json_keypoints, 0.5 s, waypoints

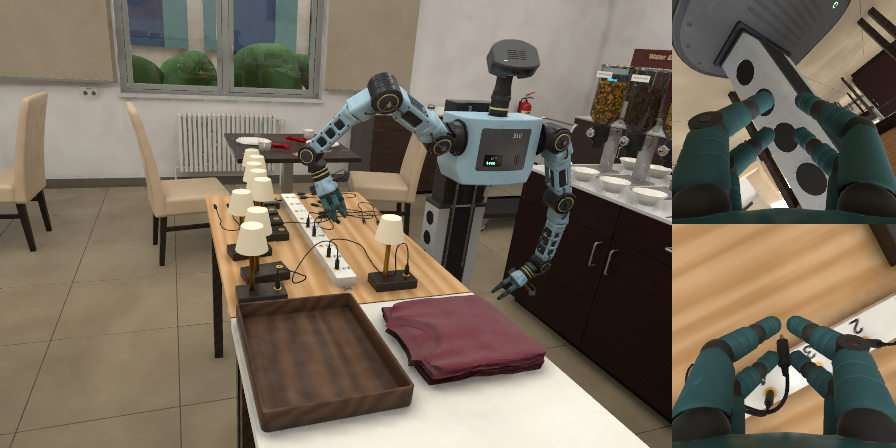R 45 -546 928, 24 42 -88, 88 -47 2, 4, tips 18 -10 131, 19 10 131, -19 12 132, -19 -12 132. L -26 223 508, -10 -77 -63, 66 -53 53, 17, tips 19 17 131, 19 -17 131, -19 -16 131, -19 17 131. Base. Camera 1447 -1061 1465, -88 32 -36, 31 95 7
{"right": {"points": [15.8, -595.5, 1033.4, 34.3, -540.0, 927.9, 55.3, -551.3, 928.3], "thumb": [18.4, -9.9, 130.8], "index": [18.6, 10.1, 130.9], "middle": [-18.6, 11.9, 131.6], "ring": [-18.6, -12.1, 131.7]}, "left": {"points": [-14.5, 315.1, 583.9, -14.1, 213.3, 517.7, -38.8, 232.9, 497.9], "thumb": [18.6, 16.8, 131.2], "index": [18.6, -16.6, 131.1], "middle": [-18.6, -16.4, 131.0], "ring": [-18.6, 16.7, 131.1]}, "base": [0.0, 0.0, 0.000]}

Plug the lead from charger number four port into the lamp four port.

{"right": {"points": [77.8, -671.9, 1043.9, 75.6, -658.4, 924.1, 98.5, -665.3, 925.3], "thumb": [18.4, -9.3, 130.6], "index": [18.6, 10.2, 130.9], "middle": [-18.6, -0.5, 126.7], "ring": [-18.6, 1.4, 126.2]}, "left": {"points": [-14.6, 315.0, 584.0, -14.1, 213.2, 517.7, -39.1, 233.0, 497.8], "thumb": [18.6, 16.4, 130.7], "index": [18.6, -17.2, 130.6], "middle": [-18.6, -16.8, 131.1], "ring": [-18.6, 16.5, 131.1]}, "base": [-0.1, -0.1, 0.000]}
